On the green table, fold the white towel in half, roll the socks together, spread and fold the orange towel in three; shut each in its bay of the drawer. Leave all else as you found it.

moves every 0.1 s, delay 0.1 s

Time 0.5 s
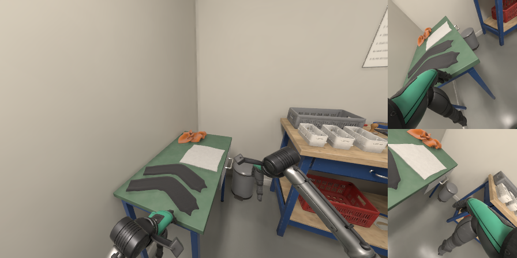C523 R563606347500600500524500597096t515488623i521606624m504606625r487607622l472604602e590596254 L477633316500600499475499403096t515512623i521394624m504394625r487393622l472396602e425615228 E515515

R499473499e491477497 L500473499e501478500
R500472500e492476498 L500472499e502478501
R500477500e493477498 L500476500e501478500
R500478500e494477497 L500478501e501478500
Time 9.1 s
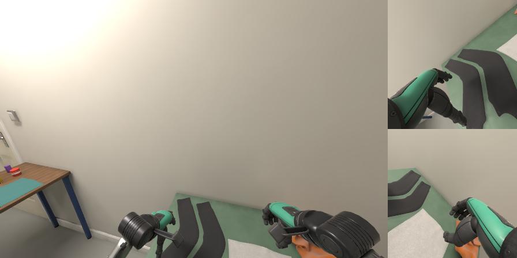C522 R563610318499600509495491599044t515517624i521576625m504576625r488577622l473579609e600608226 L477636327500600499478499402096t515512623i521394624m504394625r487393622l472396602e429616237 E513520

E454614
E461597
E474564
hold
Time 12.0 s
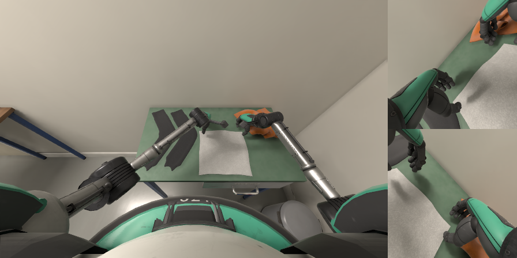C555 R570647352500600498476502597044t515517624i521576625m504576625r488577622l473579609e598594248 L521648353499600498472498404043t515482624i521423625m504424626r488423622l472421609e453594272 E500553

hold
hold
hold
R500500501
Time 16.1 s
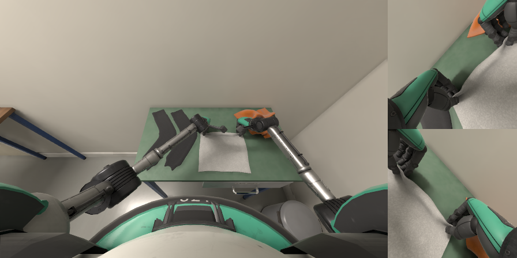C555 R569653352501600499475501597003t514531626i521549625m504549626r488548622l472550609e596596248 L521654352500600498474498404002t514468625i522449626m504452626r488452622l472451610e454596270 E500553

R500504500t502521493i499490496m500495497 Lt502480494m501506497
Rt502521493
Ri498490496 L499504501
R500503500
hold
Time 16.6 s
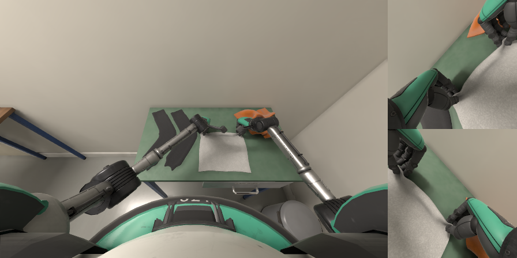C555 R569653352501600499475501597000t515533625i522549625m503549625r488547622l472549609e596596248 L521654352500600498474498404001t514466625i522449626m504451627r488453622l472451609e454596270 E500553

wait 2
R500488493 L499488494500501500500
R500473485501501500500 L499473488501501500500
R500465478502501501500 L499465482503501500500
R500467473503501501500 L498467475503501500500
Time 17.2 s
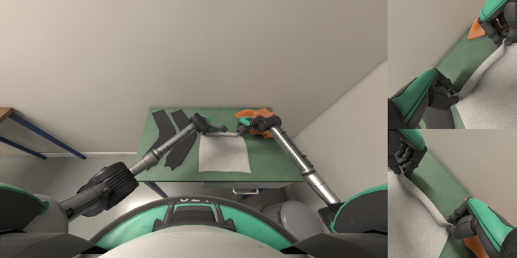C555 R568648348500600499475501597000t514534625i521549625m503549625r488547622l472549609e598595244 L520649349500600499473499404001t515466625i522449626m504451627r488453622l472451609e451597268 E500553

R500474467504501501500 L498474468505501499500
R500481462506500501500 L498480463506501498500
R500488459507500502500 L498488460507500498500
R500494458507500502500 L499495459507500498500e481508472
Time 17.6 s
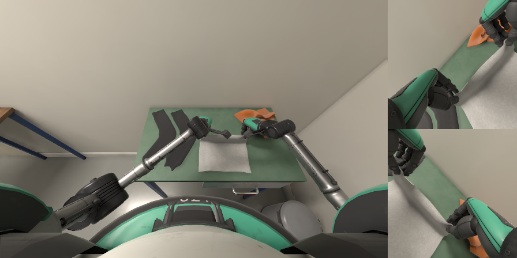C555 R568637336499600506477494597000t514534625i521549625m503549625r488547622l472549609e605592231 L520638337502600506472506404001t515466625i522449626m504451627r488453622l472451609e444600261 E500553

R500502458507500502500 L499503458506500498500
R499509458506499501500 L498509458506500498500
R499517461506499501500 L498517461506500498500
R500522464506500501500 L499522465506500499500
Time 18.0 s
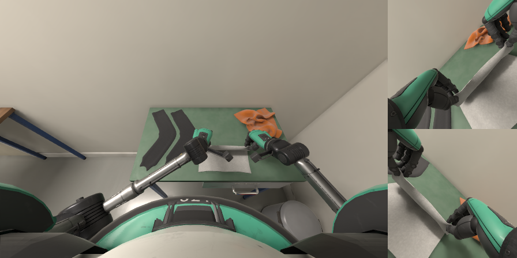C555 R568637319496599516477483596000t514534625i521549625m503549626r488547622l472549609e607587210 L520638320505599516472516405001t515465625i522449626m504451627r488453622l472451609e436604248 E500553

R500529469506500501500 L499529470506500499500
R500531475505500501500 L500531476505500499500
R500522485 L499522486
L500508495501500499500
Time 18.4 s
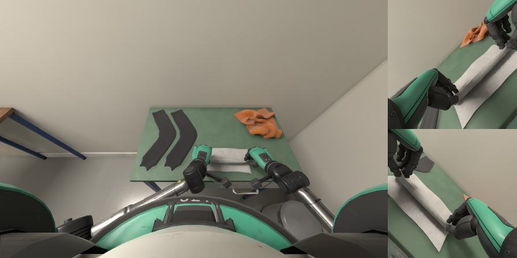C555 R567647307494597524477475594000t514534625i521549625m503549626r488547622l472549609e602583195 L519649308506597524473525407001t515465625i522449626m504451627r488453622l472451609e433604236 E500553

R500501500
hold
hold
R500500500
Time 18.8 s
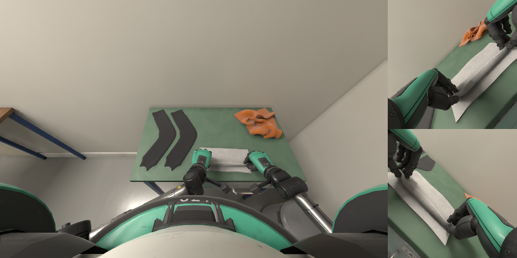C555 R567650305494597525477474594000t514534625i521549625m503549626r488547622l472549609e601583194 L519651306507597525473526407001t515465625i522449626m504451627r488453622l472451609e432604234 E500553

L499500501
hold
L499500501
hold
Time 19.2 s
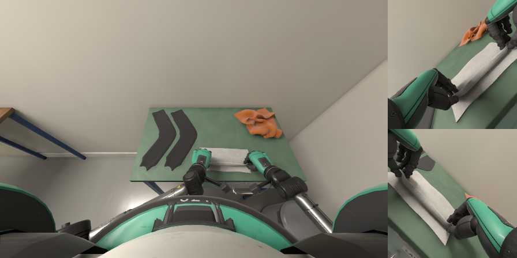C555 R567650305494597525477474594000t514534625i521549625m503549626r488547622l472549609e601583194 L519651307507597525473526407001t515465625i522449626m504451627r488453622l472451609e432604235 E500553

hold
Rt502516495i500493497m501498498r500502500l500502500 Lt502484495i498508497m500504497r500498500l500498500
Rt502505498i501507502m501508500r499511501l499509501 Lt501495498i499497500m500494499r499489501l499493501
Rt501493499i500516501m501517500r499520500l499520501 Lt501508499i499485500m500484499r499479500l499482501
Rt501488499i500520501m500521501r500521500l500521500 Lt501513499i499482499m500482500r500479500l500480500
Rt500486500i499519498m500516500l501514499 Lt500515500i499483499m500487499
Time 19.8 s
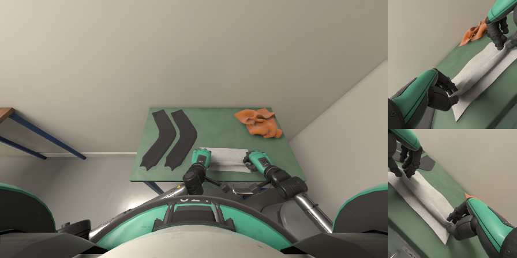C555 R567650305494597525477474594011t515533624i521558627m504560625r487561622l471563611e601583194 L519651307507597525473526407011t515467624i521440626m504441626r487438622l471439611e432604235 E500553

Rt500492500i500511498r501507499l501507499 Lt500508500i500491499m500491499l501493499
Rt500498500i500504499m500502499 Lt500502500i500497500m500496499l501496499
Rl501502500
R499489501497500499500t500496500i500503501m500504500r500504500l501505500 L500489501497500501500t500503500i500497500m500496500r500496500l500494500e500500508
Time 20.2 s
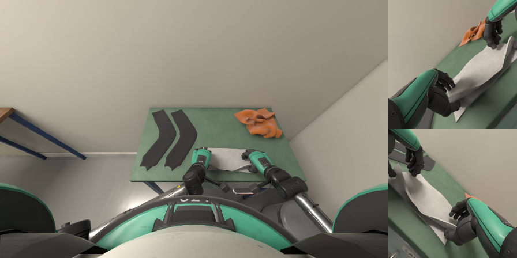C555 R567650305494597525477474594034t515522624i521572625m504572625r488572621l472573609e601583194 L519651307507597525473526407034t515478624i521428625m504429625r487429622l472428609e432604235 E500553

R498470503491500498500 L500470503491500503500t500504500m500496500l500495500e504500516
R489463505489498498500t500495500i500505500m500505500r500505500l500505500 L496463511489499503500t500505500i500495500m500495500r500495500l500495500e507499520
R474473505492494498500t500491500i500509500m500509500r500509500l500506500 L490472523492496502500t500508500i500493500m500492500r500492499l500494500e507499519
R460487506496490498500t500491500i500509500m500509500r500509500l500509500 L483487535496493501500e504498519
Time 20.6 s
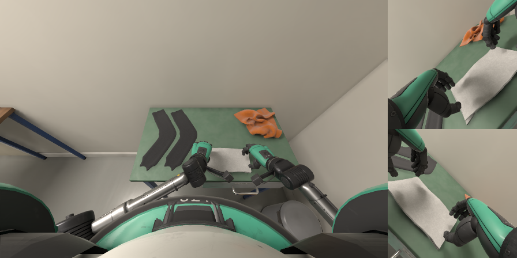C555 R564639306496599514475485596043t515518624i521576625m504576625r488576621l473579609e604583197 L518640310504599514473515405043t515482624i521424625m504424625r487424622l472422609e433604240 E500553

R451495507498488499500 L478495541498492500500l500496500
R448497508498487499500 L476497544499492500500r500499500
R448499507498487500500 L476498545499491500500
R448499507499487500500 L477499546500491500500
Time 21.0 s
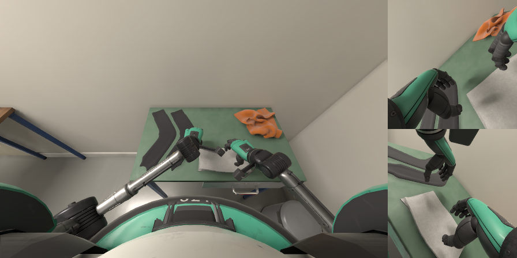C555 R545637308496599510458490590059t515510624i521584626m504584625r488584621l473587609e603590208 L509638327502599512484512402054t515488624i521419625m504418625r487418621l472417609e434603247 E500553

R448499507499487500500 L476499545500491500500
R447499507499487500500 L476498545500491500500
R447499507499487500500 L476498545500491500500e504492523
R447499507499487500500 L476499545500491500500e505491525
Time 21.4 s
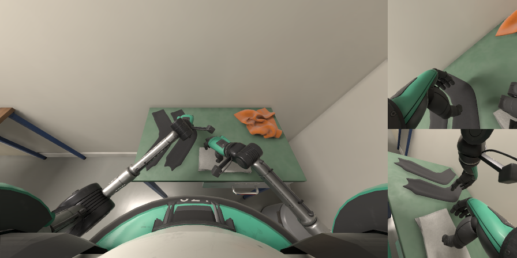C555 R523637311496600508442491581059t515509624i521584626m504585625r488584621l473587609e594598222 L499638345501599511497511401054t515488624i521419625m504418625r487418621l472417609e436601255 E500553

R448498507499488500500 L476499545500491500500e506490524
R448498507499488500500 L477499544500492500500
R448499507499487500500e466507530 L477498544500492500500e505484528
R449500507499487500500 L478499544500491500500e503480531
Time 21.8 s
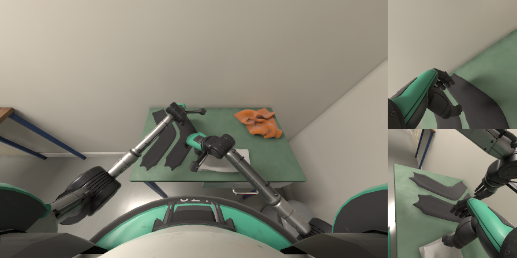C555 R501637314496600505428493570059t515509624i521584626m504585625r488584621l473587609e582604235 L489638364499600510509510401054t515488624i521419625m504418625r487418621l472417609e439597266 E500553

R451501506499487500500e474500534 L477501544501491501500e507480530
R460507505499490500500e486495536 L482508539500493500500
R475517504498494498500e495493530 L488517533498496500500
R488525503497498497500e497495519 L495525527496498499500
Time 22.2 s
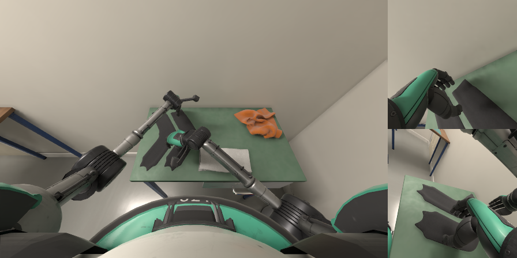C555 R483639316497600503418496557059t515509624i521584626m504585625r488584621l473587609e571604249 L481640381498600509521509403054t515488624i521419625m504418625r487418621l472417609e443589278 E500553

R496531501497500497500e495498508 L498531523496500499500
R499527500498500498500 L500526515497500499500
R500514499 L500513506499500500500
R500503499
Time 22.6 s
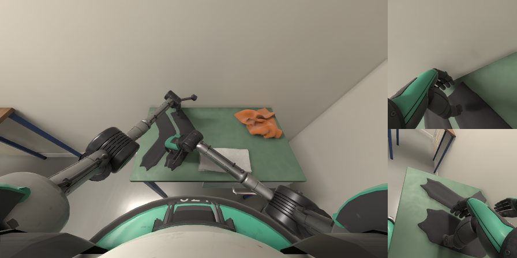C555 R481650316501600499417502556060t515509624i521584626m504585625r488584621l473587609e569603254 L480651389500600503522503402054t515488624i521419625m504418625r487418621l472417609e453580287 E500553

L500500499
hold
hold
hold
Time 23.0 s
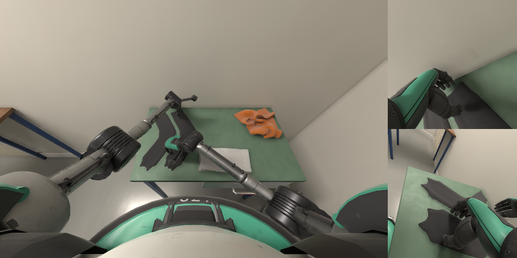C555 R481650316501600499417501556060t515509624i521584626m504585625r488584621l473587609e569603254 L480651389499600503522503402054t515488624i521419625m504418625r487418621l472417609e454580288 E500553

hold
L500500499
hold
hold
L500500500
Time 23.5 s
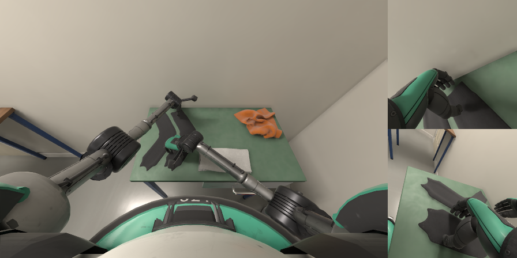C555 R481650316501600499417501556060t515509624i521584626m504585625r488584621l473587609e569603254 L480651389499600503522503402054t515488624i521419625m504418625r487418621l472417609e454580287 E500553

hold
R500500500
R500503500 L500503500
R500506500 L500506500
R500508500 L500508500
R500508500t500504500i500498500m500497500r500497500l500498500 L501507500t500496500i500503500m500503500r500503500l500502500
